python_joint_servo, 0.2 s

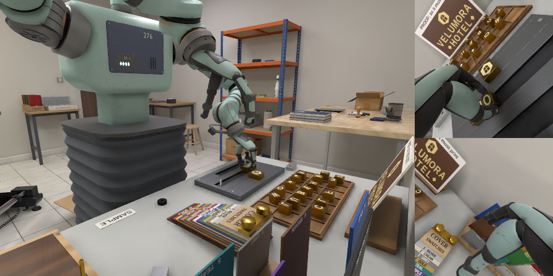R joints 100 52 -97 118 -147 82 -104, 468 -86 250, 0 0 -100, 100 0 0, 81, tips 13 -10 103, 18 89 104, 3 90 105. L joints 18 64 -62 130 25 -80 104, 322 236 32, 1 2 -100, -100 0 -1, 11, tips 13 -23 105, 13 -55 105, 6 -37 53. Torso joints 321. Base. Camera 713 -421 303, -64 74 -22, 76 65 0
right.servo_j([1.751, 0.900, -1.686, 2.066, -2.568, 1.424, -1.821])
right.gripper.move(0.081)
right.move_thumb(0.013, -0.010, 0.103)
right.move_index(0.018, 0.089, 0.104)
right.move_middle(0.003, 0.090, 0.105)
left.servo_j([0.320, 1.115, -1.084, 2.275, 0.430, -1.400, 1.816])
left.gripper.move(0.011)
left.move_thumb(0.013, -0.023, 0.105)
left.move_index(0.013, -0.055, 0.105)
left.move_middle(0.006, -0.037, 0.053)
torso.move(0.321)
base.move(0.000, 0.000, 0.000)

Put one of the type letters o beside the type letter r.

right.servo_j([1.751, 0.901, -1.686, 2.067, -2.568, 1.425, -1.820])
left.servo_j([0.319, 1.116, -1.084, 2.275, 0.426, -1.400, 1.816])
left.gripper.move(0.000)
left.move_thumb(0.013, -0.022, 0.105)
left.move_index(0.013, -0.054, 0.105)
left.move_middle(0.006, -0.037, 0.054)
